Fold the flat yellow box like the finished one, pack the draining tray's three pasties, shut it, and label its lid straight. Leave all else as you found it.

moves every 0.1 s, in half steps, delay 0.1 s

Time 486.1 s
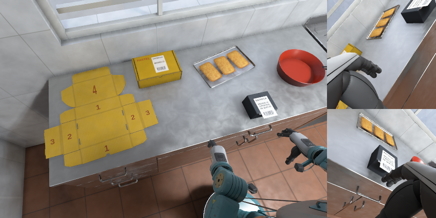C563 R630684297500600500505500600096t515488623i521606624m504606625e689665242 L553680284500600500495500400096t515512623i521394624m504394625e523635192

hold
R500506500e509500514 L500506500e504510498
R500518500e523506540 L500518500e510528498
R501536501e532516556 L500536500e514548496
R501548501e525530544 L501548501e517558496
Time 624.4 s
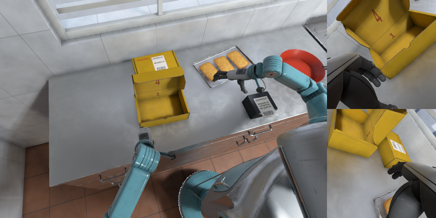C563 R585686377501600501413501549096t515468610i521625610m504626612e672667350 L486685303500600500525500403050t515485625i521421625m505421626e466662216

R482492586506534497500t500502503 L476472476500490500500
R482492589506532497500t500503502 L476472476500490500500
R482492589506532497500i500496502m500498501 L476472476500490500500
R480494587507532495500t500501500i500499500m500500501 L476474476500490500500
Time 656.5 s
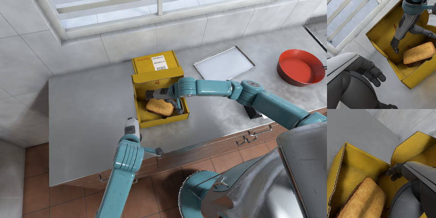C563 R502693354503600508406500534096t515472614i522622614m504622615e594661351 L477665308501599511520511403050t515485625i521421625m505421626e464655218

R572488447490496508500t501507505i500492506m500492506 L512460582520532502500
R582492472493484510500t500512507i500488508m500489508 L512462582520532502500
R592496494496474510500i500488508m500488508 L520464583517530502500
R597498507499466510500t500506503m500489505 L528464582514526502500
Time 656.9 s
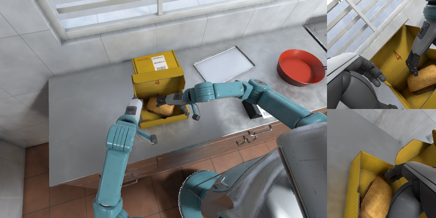C563 R516688344497600502405496532096t515478618i522615619m504616620e607666356 L480657325504597524496524403050t515485625i521421625m505421626e465657232

R597500515502464513500t500504502i500493503m500494503 L539466582509518502500
R593504522502464513500t500503502m500496501 L551468584503510503500
R583516540501466514500t500503502 L566472585497500503500
R568528556499468516500t500503502 L579476585493494502500
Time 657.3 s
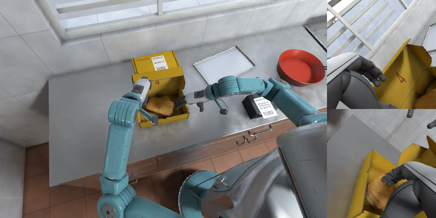C563 R536688346488599501401487508096t515485622i522605624m504606625e632669360 L488650343506595529482530406050t515485625i521421625m505421626e469653250

R550542558499474516500t500503501i500501500m500499500 L581480584493492502500
R531552549499480513500t500503501i499500500 L572486584494492503500
R514552529499488507500 L552498585496494502500
R503544511 L537508587
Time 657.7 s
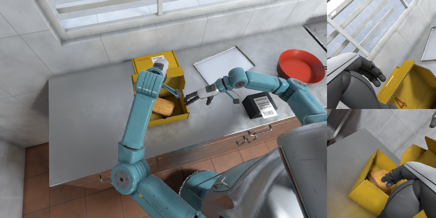C563 R546696357477597497403477489096t515489623i521605624m504605625e650670357 L504646361504597524486525404050t515485625i521421625m505421626e479645269

R501526501 L527514586
L524514581
Ri501498501 L514510553
Rm500497501 L502504521
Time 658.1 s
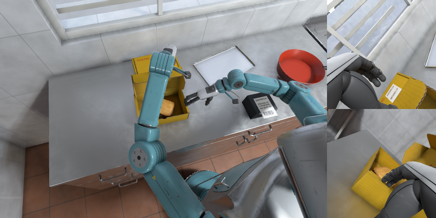C563 R547701358474597497404474487096t515490624i521606624m504607624e652672356 L511648378503597523487523404050t515485625i521421625m505421626e492640282

Rm500496501
Ri500497501m500495502
Ri500497501
Ri500497501m500495502
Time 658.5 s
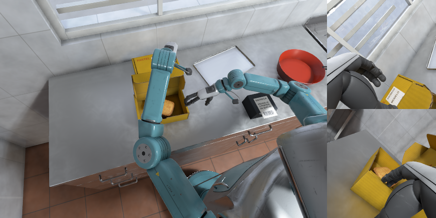C563 R547701358474596497404474487096t515490624i521605624m504606625e652672356 L511648381503597524487524404050t515485625i521421625m505421626e494639283

Ri500497501
Ri500497501m500495501 L499506501497498500500
Ri500497501m500494501 L500530500485500502500
L503558497472500504500
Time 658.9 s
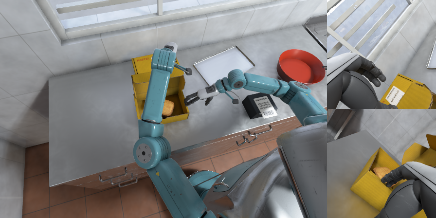C563 R546700358474596497405473487096t515490624i521604625m504606625e652672356 L511649381503597522488522403050t515485625i521421625m505421626e494639284

L503572497466500504500e531486517
L503570494470500503500t501500500e522486512
Rm500494501 L506548470482500502500e484506491
L510528444496500502500
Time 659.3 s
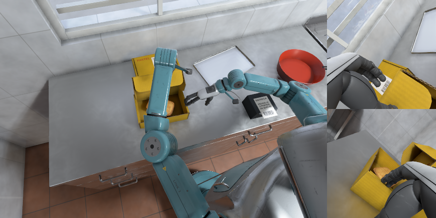C563 R547700358474596497405473487096t515490624i521604625m504605625e652672356 L512662378500600501487501401050t515486625i521421625m505421626e500637287

L512524430514500499500
Rm500494501 L514532429528500496500
Rm500494501 L511546432535500494500t500499499e432600411
L510556436536500493500
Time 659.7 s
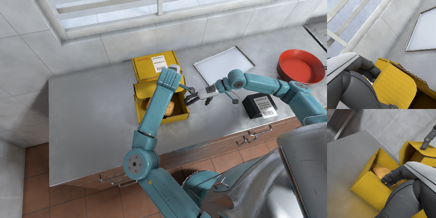C563 R546700358474596497405473487096t515490624i521604625m504605625e652672356 L514667365501599513487513402050t515486625i521420625m505421626e486647276

L510564444535500494500i500502500
L508568453532502494500
Rm500494502 L507568466524502495500i499502500
L504564474518500495500i499502500
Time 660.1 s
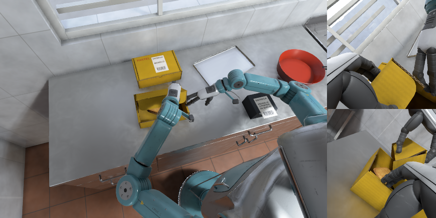C563 R546700358474596497405473487096t515490624i521604625m504605625e652672356 L516680355504593536488536408050t516486624i521420625m505421626e478667258

Ri501498501 L503556484515500498500t499499501
L502546489515500498500
Rm500493501 L501538490511500499500t500497501i500503501
L501532490506500500500t500497500i500501500m500501499
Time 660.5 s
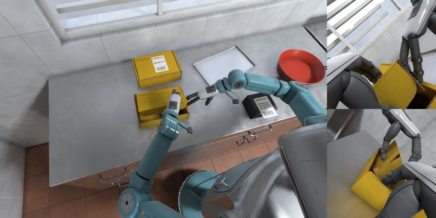C563 R547700358473596497405473487096t515490624i521603625m504605626e652672356 L517689352506588546489547412052t515488624i520420625m505421626e479677247

L501524490489500501500t500499500i500501500m500501500
Rm501494500 L504518490472500501500t500501500i500500499m500501500
Ri500499500 L505514491461500505500t500503500m500501500
Ri500499500 L506516487456502506500t500504500i500499500m501500500
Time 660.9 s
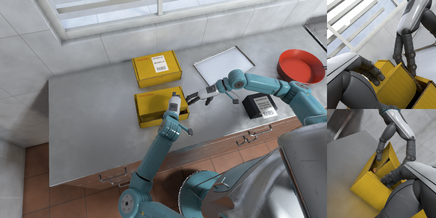C563 R547700358473596497405473487096t515490624i522603625m504605626e652672356 L518691350505592538489539408054t515487625i520418625m504418626e479678247

Ri499500500m500493499 L508520483455502505500m501501500
Ri500501500 L510524477455500505500t499499499
Ri500502499 L512534481453502504500m501506500
Rm499493500 L508536491455502505500i500504500m501508500
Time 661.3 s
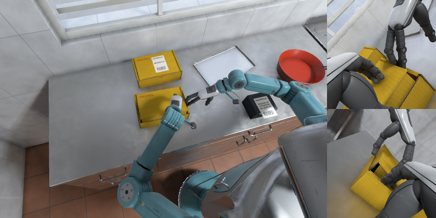C563 R547701358473596496405473487096t515490624i522603625m505605625e652672356 L519695345501600507488507401059t515490624i520417625m504415626e480669258

R500512500 L501518499469500504500i500501500m501506500
R501510501t500503501i499497501 L501506499t500502500i500499500m500503500
R501484501t500509501i499490501m499497501 L500482497t500503500i500497500m501501500
R501448501t500513501i500485501m499498501 L498450496m500500501
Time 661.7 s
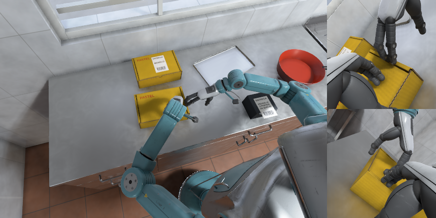C563 R547700358475597496404474486094t515493625i521601625m504603625e652671356 L519696344499600493488493401058t515491624i520416625m505419625e481666263

R514428505500508494500t500511500 L490430491m500496500
R532432510500514492500t500509499i500490499e521456516 L479436473500498500500i501500500m499496500
R552448514499522489500t500509499i500489500 L461456451503494500500t500500501e461480459
R568464521499528486500t500512500i500488500 L443476435503490500500e453490433
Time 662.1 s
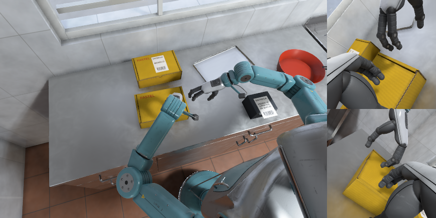C563 R551687360479598498403478493074t515505625i521587625m504602625e653666359 L516684340499600493489493401062t515492624i521415625m505416625e479661263

R578470525498532485500t500513500i500487500 L437486424503490500500
R580472524498534485500t500511500i500488500 L437486421503490500500
R580472524498534485500t500509500i500489500 L437488421501490499500
R579474526498534485500t500508500i500495500 L435488422501490499500
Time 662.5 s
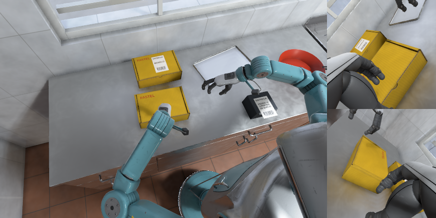C563 R568681365489599501402489516053t515519624i521571625m504602625e665657358 L504680325500600496496496400062t515492625i521415625m504415625e470660247

R579472526496534486500t500498500i500499500m500499500 L435488422501490501500
R578472525496532486500t501507498i500494498m500494500 L435488422501490501500
R555482517498522487500t500501500i500498500m500496500 L435488422501490499500
Ri500499500m500492500 L435488422501492499500
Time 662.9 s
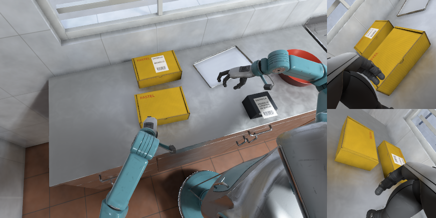C563 R584675370498600500408499539043t516524624i521565625m504599625e676648354 L490678308500600498503498400062t515492625i521415625m504415625e464658226

R501500501t499500501m500489500 L434488421503490500500
R499500501500500500500t500502500m500488500 L437488424501490501500
Rt500503500m500488500 L458492448
Rm500488500 L483496480500498500500
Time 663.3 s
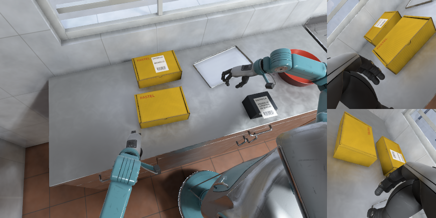C563 R585675370500600500409500541036t515525624i521566625m504587625e677647353 L477675292500600500510500400062t515492625i521415625m504415625e464650203

Rm500488500 L496500499
Rm500488500
Rm500491500
Rt501512497i499493498m500498499
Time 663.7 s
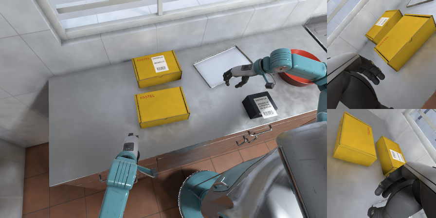C563 R585675370500600500409500541027t515527624i521566625m504573626e677647353 L476675291500600500510500401062t515492625i521415625m504415625e465648199

Rt499500500i500501500m500498500
Rt500501500i500500501 B499503495
Rt500504499i500498500m500495500 B497510485
Rt500497501i500501501m500497500 B495518472
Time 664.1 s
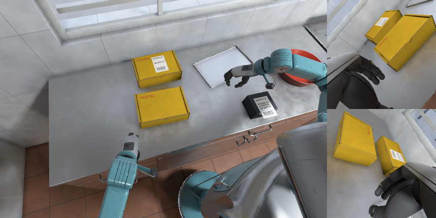C563 R586675370500600500409500542022t515530624i521565625m504570625e677647352 L476675292500600500509500400062t515492625i521415625m504415625e465648200

Ri500502500m500497500 B493525461
Rm500499500 B491531450
Rt500497500 B489537441
B488542434
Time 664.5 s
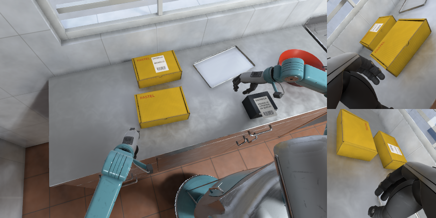C563 R595675360500600500415500553023t515528625i521566625m504566625e682647334 L476675297500600500496500400062t515492625i521415625m504415625e454648206

B488545429
B488547425
B488547424
B488547425
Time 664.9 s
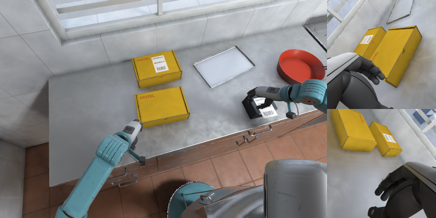C563 R607675342500600500429500570024t515527624i521566625m504566625e686647298 L476675306500600500474500403062t515492625i521415625m504415625e436648222

B488545428
B489542433
B490537441
B491531450
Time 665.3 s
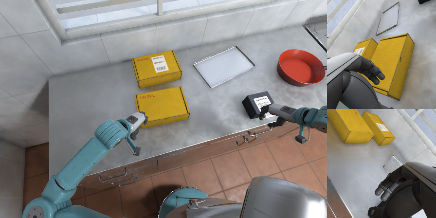C563 R614675322500600500446500584024t515527624i521566625m504566625e682647261 L479675315500600500454500411062t515492625i521415625m504415625e421648242

B493524460
B495517471
B497510484
hold
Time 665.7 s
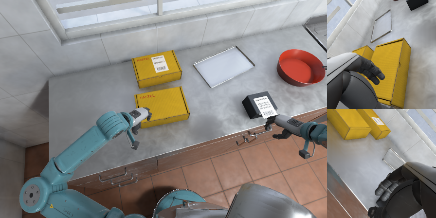C563 R616675311500600500455500590024t515527624i521566625m504566625e676647241 L481675320500600500445500417062t515492625i521415625m504415625e415648255

hold
hold
hold
hold
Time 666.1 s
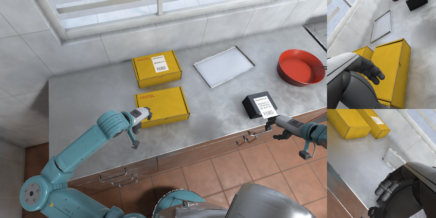C563 R616675311500600500456500590024t515527624i521566625m504566625e675647240 L481675320500600500445500417062t515492625i521415625m504415625e414648256

hold
hold
R518508513516504506500
R535516527533510511500
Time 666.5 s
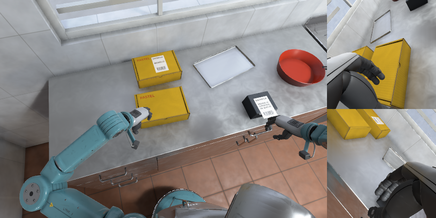C563 R616675312499600501456499590024t515527624i521566625m504566625e675647240 L481675320500600500445500417062t515492625i521415625m504415625e414648256

R545520530540512515500
R546520533542512516500
R546522533543512515500
R543520533542512514500
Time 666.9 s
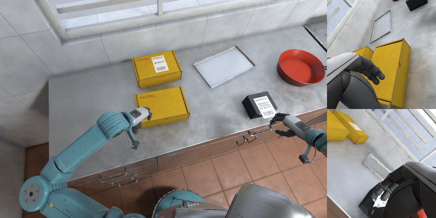C563 R625679319491595529466469589024t515527624i521566625m504566625e679641225 L481675320500600500445500417062t515492625i521415625m504415625e414648256

R532516524533508511500
R524512519524506509500
R519510515520504508500
R518510516519504506500
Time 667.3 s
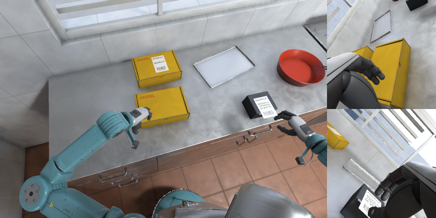C563 R631682325486586550474448581024t515527624i521566625m504566625e679637220 L481675320500600500445500417062t515492625i521415625m504415625e414648256

R519510515519506506500
R521510516519506506500
R519510517520506508500
R519510517520506508500
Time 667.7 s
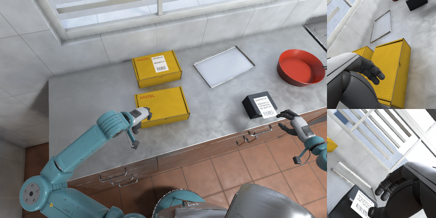C563 R635684329484578561479437575024t515527624i521566625m504566625e679638220 L481675320500600500445500417062t515492625i521415625m504415625e414648256

R515508513517504508500
hold
hold
hold
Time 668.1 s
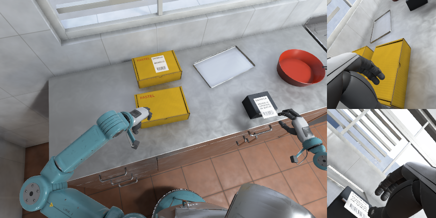C563 R638685331483571568483430569024t515527624i521566625m504566625e679641222 L481675320500600500445500417062t515492625i521415625m504415625e414648256

hold
hold
hold
R503498500
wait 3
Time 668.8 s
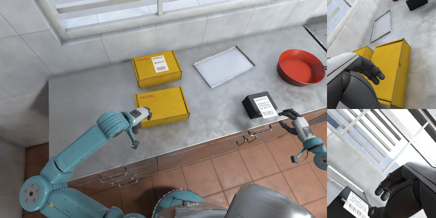C563 R638685331483571568484430569024t515527624i521566625m504566625e679641221 L481675320500600500445500417062t515492625i521415625m504415625e414648256

R496522513
R493542526
R490552532
R492550530
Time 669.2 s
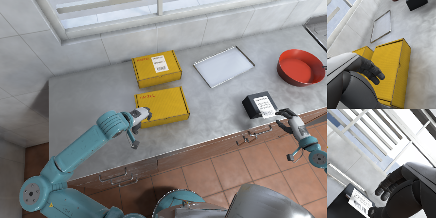C563 R637690334483571568483430569024t515527624i521566625m504566625e678645224 L481675320500600500445500417062t515492625i521415625m504415625e414648256

R493542526
R494532522
R494518522
R495508523t500503500i500497500m500497500
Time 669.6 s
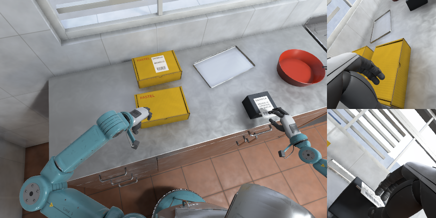C563 R636699340483571568483430569024t515527624i521566625m504566625e676653230 L481675320500600500445500417062t515492625i521415625m504415625e414648256

R497500516t500505500i500495500m500495500
Rt500505500i500495500m500495500
Rt500504500i500495500m500495500
Rt500504500i500495500m500495500
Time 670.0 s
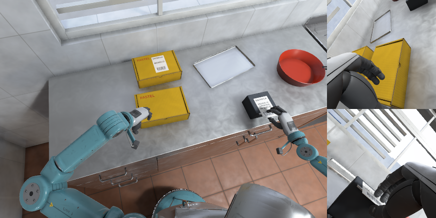C563 R635699342483571568483430569015t515532624i521562625m504562625e675656232 L481675320500600500445500417062t515492625i521415625m504415625e414648256

Rt500504500i500495500m500495500
Rt500504500i500494500m500495500
Rt500504500i500494500m500499500
Rt500505500i500497500
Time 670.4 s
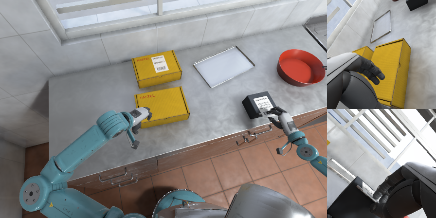C563 R635699342483571568483429569008t515535625i521557626m504558626e675656232 L481675320500600500445500417062t515492625i521415625m504415625e414648256

Rt500503499i500497499m500497499
Rt501507497i500494497m500496498
hold
R500500500
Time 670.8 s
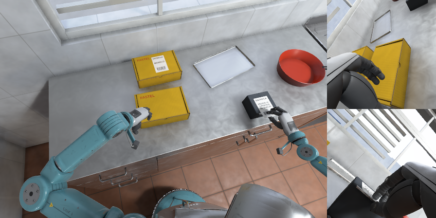C563 R635698342483571569483429569004t515537624i522555626m504557625e675655232 L481675320500600500445500417062t515492625i521415625m504415625e414648256

R500484500
R500466500t500504499i499494498
R501448499t500504499i499494498
R500436497t500505499m500498500
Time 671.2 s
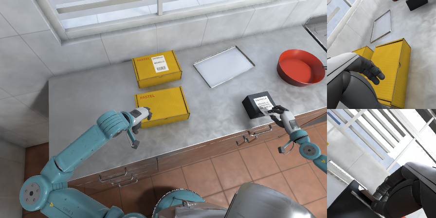C563 R635694343483571568484430569000t516540623i521553625m504554624e676654232 L481675320500600500445500417062t515492625i521415625m504415625e414648256

R501424499t500506498
R496418502t501507498i499496498m500497499
R476424503t501508498i499494498
R453440504503500500500t501509497m501496498
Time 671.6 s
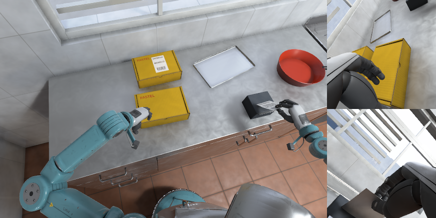C563 R634678342483571568483429569000t515540623i521552624m504554625e678646230 L481675320500600500445500417062t515492625i521415625m504415625e414648256

R424466504504500501500t501510497i500492497
R400484506506500503500t501511496i500491496m500495498e487518553
R381494509509500502500e479530570
R376498509513500501500m500495498
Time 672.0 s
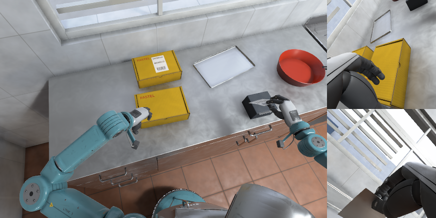C563 R614671344482568572484426566000t515541623i521551624m504553624e675648240 L481675320500600500445500417062t515492625i521415625m504415625e414648256

R374502508514500502500i499492497
R377502507513500504500
R376502506513500504500e435556587
R374502508513502504500e426554584 L497500506500502500500
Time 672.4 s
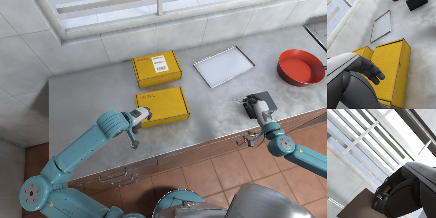C563 R591671345481561577486421560000t515541623i521551625m504552624e668657253 L481675320500600500445500417062t515492625i521415625m504415625e414648256

R374502508514502502500e412554579 L490502534496516504500
R376502509513500504500e403554571 L486504566492534509500
R376502509513500504500e397550563 L484506583489542512500
R376504509513500504500e391544555 L483508584491544513500
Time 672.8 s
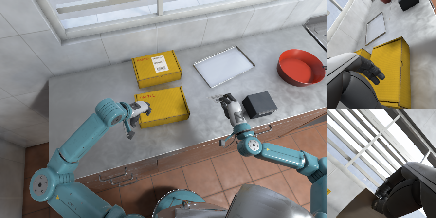C563 R565671347481553582488415552000t515541623i521551625m504552624e650668269 L479676328496600497432494427062t515492625i521415625m504415625e418651262

R376504506514500502500e386536545 L481506583491542513500
R380506504513500504500e386530534 L483506582492542512500
R384512506511500502500e388526525 L490510583493538510500
R388516507509500502500e390520517 L500518581493532510500
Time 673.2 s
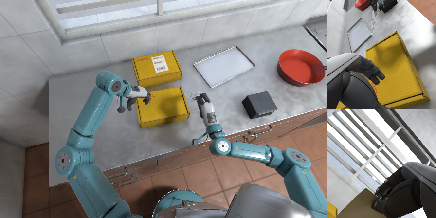C563 R539672348480545587490411544000t515541623i521551625m504552624e626676279 L475677346486599492414484451062t515492625i521415625m504415625e430652279

R394522507507500501500e394514509 L519534577496520507500
R400524506507500501500m500495497e398510502 L533540568
R401528505507500501500e398506496 L525532544503502503500
R407528505506500503500e403502491
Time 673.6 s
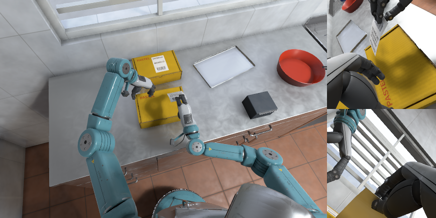C563 R518677350481540590491408539000t515541623i521551625m504552624e604680281 L479683360482598491409480463062t515492625i521415625m504415625e447649292

R441516503 L499502501501500501500
R479506500
hold
L501500501
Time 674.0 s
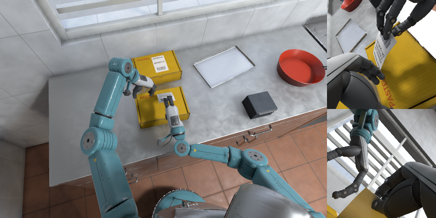C563 R507679350480537591492407537000t515541623i521551625m504552624e590680280 L479684361481598492409479463062t515492625i521415625m504415625e449649293

hold
hold
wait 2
L501498501
hold
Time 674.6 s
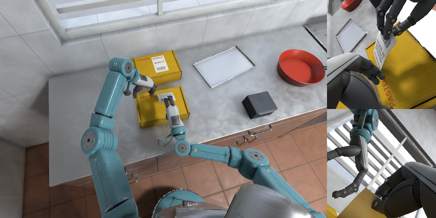C563 R507679350480538590492407537000t515541623i521551625m504552624e590680280 L480684361481598492410479463062t515492625i521415625m504415625e449649293

hold
hold
R500520500500494500500
R500538500500490500500 L506502500
